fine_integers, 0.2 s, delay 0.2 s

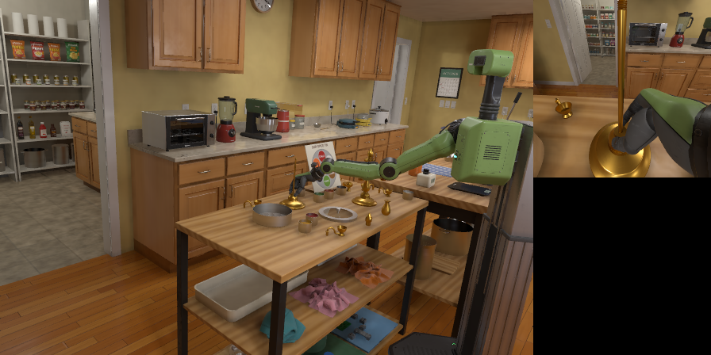R 782 -268 65, 40 34 -85, 68 -74 2, 13, tips 16 27 124, 16 64 125, 7 45 63, -10 43 56. Base. Camera 646 1591 640, 14 -96 -26, -99 -16 5
78167,-26833,6508,-26629,-10442,-7688,1286,1573,2651,12449,1554,6397,12525,665,4478,6315,-1020,4304,5610,0,0,0

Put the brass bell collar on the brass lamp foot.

78122,-26826,6292,-26620,-10427,-7618,4777,1467,62,12352,1529,9045,12499,664,4477,6957,-1020,4204,6110,3,0,-2
